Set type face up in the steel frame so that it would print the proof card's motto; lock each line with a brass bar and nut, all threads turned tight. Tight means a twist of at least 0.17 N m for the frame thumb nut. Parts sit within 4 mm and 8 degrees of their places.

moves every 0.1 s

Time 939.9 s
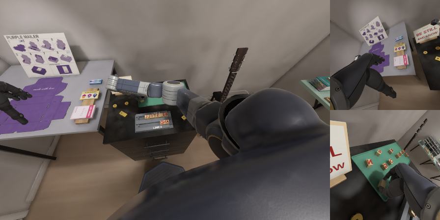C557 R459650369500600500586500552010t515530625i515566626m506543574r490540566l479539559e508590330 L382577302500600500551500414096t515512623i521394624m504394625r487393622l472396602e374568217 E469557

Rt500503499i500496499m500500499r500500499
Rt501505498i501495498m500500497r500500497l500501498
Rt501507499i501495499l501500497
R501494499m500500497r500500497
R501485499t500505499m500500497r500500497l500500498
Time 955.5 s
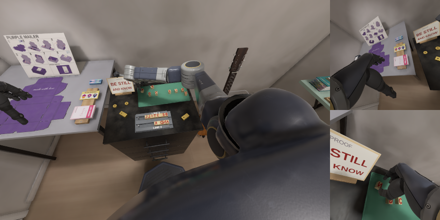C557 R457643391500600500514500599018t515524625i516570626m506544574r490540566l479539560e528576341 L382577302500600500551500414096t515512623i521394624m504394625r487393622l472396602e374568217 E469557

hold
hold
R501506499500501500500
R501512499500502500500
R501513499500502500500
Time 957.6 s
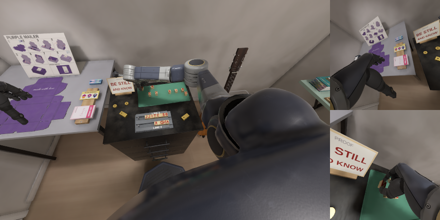C557 R459638385500600500513500599010t515529625i515564626m506544569r490540561l479540555e531574342 L382577302500600500551500414096t515512623i521394624m504394625r487393622l472396602e374569217 E469557

R516488456500495500500e526498502
R517496451500494500500e525502500
R517500450500494500500e521503499
R517502450499494500500e517505498
R517502450499494500500e515505498
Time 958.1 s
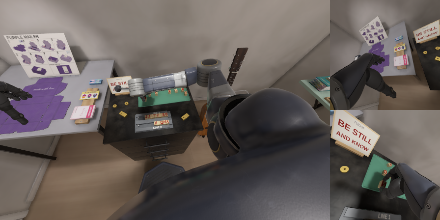C557 R468636358499600501502499600010t515529625i515564626m506544567r491541560l479541554e544574342 L382577302500600500551500414096t515512623i521394624m504394625r487393622l472396602e374568217 E469557

R517501451499494499500e512505498
R517501451499494499500e509505498
R517502450500493500500e505505498
R517503451500494500500e502507498
R515503457499495500500e498509497
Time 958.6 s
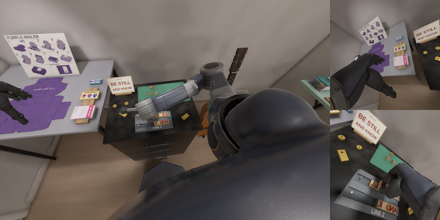C557 R477637332499600501491499600010t515529625i515564626m506544567r491541560l479541554e548577341 L382577302500600500551500414096t515512623i521394624m504394625r487393622l472396602e374569217 E469557

R512505464499495500500e496509497
R509506474e495506499
R506505484500498499500e496505499
R503504493
R501503497
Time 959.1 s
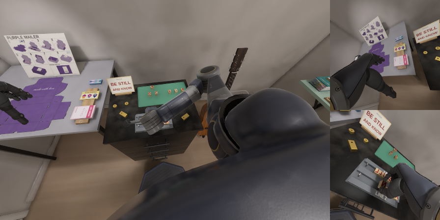C557 R480640322500600500486500599010t515529625i515564626m506544567r491541560l479541554e547581340 L382577302500600500551500414096t515512623i521394624m504394625r487393622l472396602e374569217 E469557

R501501499
hold
hold
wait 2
R500506500500501500500
R500512500
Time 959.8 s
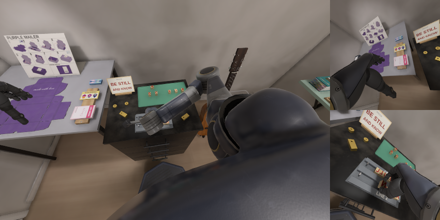C557 R480642322500600500487500599010t515529625i515564626m506544567r491541560l479541554e546582340 L382577302500600500551500414096t515512623i521394624m504394625r487393622l472396602e374569217 E469557

R501513500
R501512500
R501510499
R502507499500501501500
R502504500
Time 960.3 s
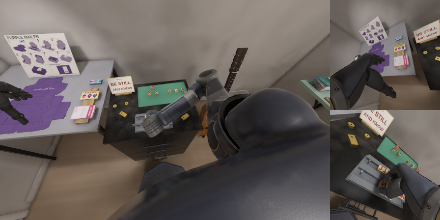C557 R480648322500600500488500599010t515529625i515564626m506544567r491541560l479541554e547585339 L382577302500600500551500414096t515512623i521394624m504394625r487393622l472396602e374569217 E469557

R503502500500500500500
hold
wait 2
Rt501504499i501496499
Rt501500500i500499500
Rt500498500i500502500
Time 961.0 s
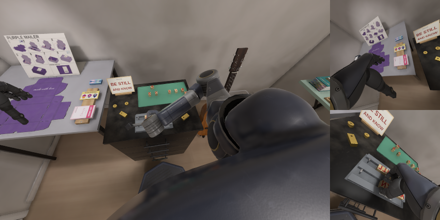C557 R481648322500600500487500599011t515528625i515564626m506544567r491541560l479541554e547585339 L382577302500600500551500414096t515512623i521394624m504394625r487393622l472396602e374569217 E469557

Rt500497500i500503500
Rt500497500i500504500
Rt500495500i500506500m500500502r500500502l500499501
Rt500498500i500504500m500499503l500499502
Ri500502499m500500505
